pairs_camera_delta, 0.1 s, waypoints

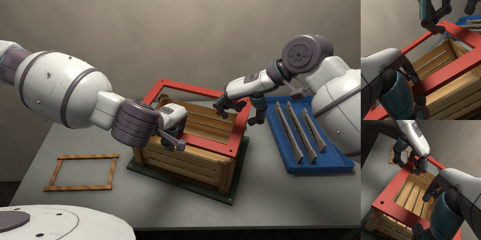R 169 -2 675, 4 70 71, -92 -25 30, 35, tips 23 20 140, 23 97 142, 9 54 93. L -11 53 708, 8 59 81, -38 77 -52, 13, tips 24 -35 132, 26 -80 136, 9 -56 78. Base. Camera 764, -3 -71 -71

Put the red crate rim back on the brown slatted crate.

R: position x=+3 y=+10 z=+9 rotation rx=+0.0 ry=-0.4 rz=-0.3 grip=+1 thumb thumb_x=+0 thumb_y=-1 thumb_z=+1 index index_x=+0 index_y=-1 index_z=+1 middle middle_x=+0 middle_y=+0 middle_z=+0 | L: position x=-1 y=-1 z=-1 rotation rx=+0.3 ry=+0.1 rz=-0.3 grip=-13 thumb thumb_x=+1 thumb_y=-9 thumb_z=-2 index index_x=+3 index_y=+17 index_z=-9 middle middle_x=+0 middle_y=+0 middle_z=+0 | base forward=+1 left=+0 turn_left=+0.0
